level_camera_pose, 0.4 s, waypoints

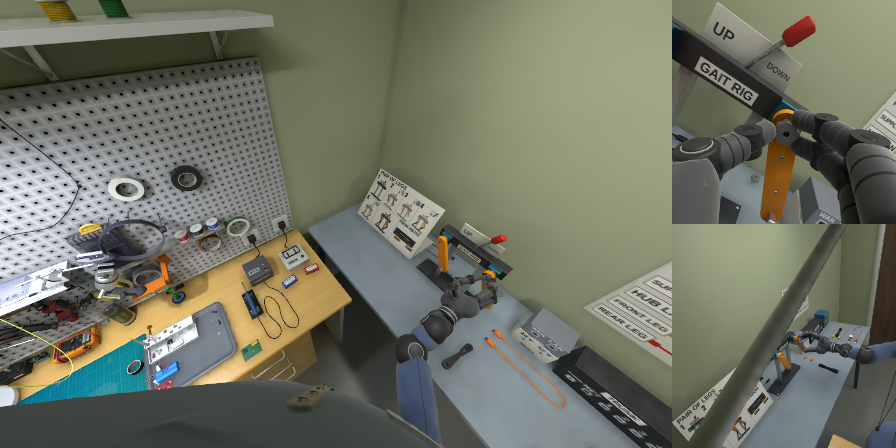R 494 685 383, 80 -3 60, 50 -52 -70, 15, tips 0 -20 176, 15 16 177, -15 18 177. Base. Camera 959, 0 73 69, 100 0 0
R623671346580497560550448430015t500500500i500500500m500500500 B500500500

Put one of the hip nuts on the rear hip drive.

R624671346580497560559517421000t500510496i500495498m500495499
